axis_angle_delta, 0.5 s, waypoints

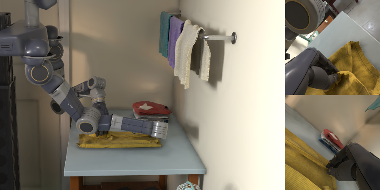R 570 -14 28, 8 56 -82, -1 83 56, 0, tips 15 42 125, 22 51 126, 4 49 127, -13 47 122, -28 49 110. L 319 -32 42, 10 0 -99, -3 100 0, 0, tips 14 -41 123, 22 -51 126, 3 -50 125, -13 -47 122, -28 -49 109. Base. Camera 288 -1722 740, 13 95 -29, 99 -12 5

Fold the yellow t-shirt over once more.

right position: 0.0 -0.4 0.6; gripper: 3.1; thumb: -0.1 -2.0 -0.1; index: -0.2 1.9 -0.1; middle: 0.0 2.0 -0.1; ring: 0.1 2.3 0.0; little: 0.0 2.1 0.0
left position: -0.1 0.1 -0.1; rotation: -1.00 -0.05 0.00 11.1; gripper: 3.1; thumb: 0.1 1.9 0.2; index: -0.1 -2.0 -0.1; middle: 0.1 -1.9 0.0; ring: 0.1 -2.3 0.0; little: -0.1 -2.0 0.1
base: 0.0 0.0 0.0
